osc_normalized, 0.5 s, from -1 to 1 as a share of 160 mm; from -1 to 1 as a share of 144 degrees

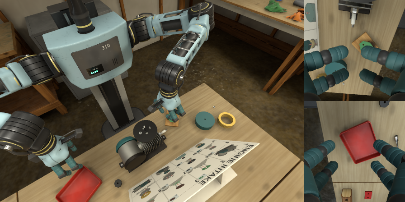R 411 -263 217, 0 0 -100, 100 0 0, 54, tips 18 -35 131, 19 35 131, -19 34 131, -19 -35 131. L 440 122 193, 0 1 -100, -99 -12 0, 14, tips 19 15 109, 19 -15 109, -19 -15 109, -19 15 109. Base. Camera 706 -87 723, -54 28 -79, 54 84 -7

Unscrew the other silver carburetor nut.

[0.000, -0.002, 0.000, 0.000, 0.000, 0.000, 0.04, 0.000, 0.000, 0.000, 0.000, 0.000, 0.000, 0.000, 0.000, 0.000, 0.000, 0.000, 0.000, -0.001, -0.647, 0.177, 0.000, 0.000, -0.119, 0.75, 0.000, 0.000, 0.000, 0.000, 0.000, 0.000, 0.000, 0.000, 0.000, 0.000, 0.000, 0.000, 0.000, 0.000, 0.000]
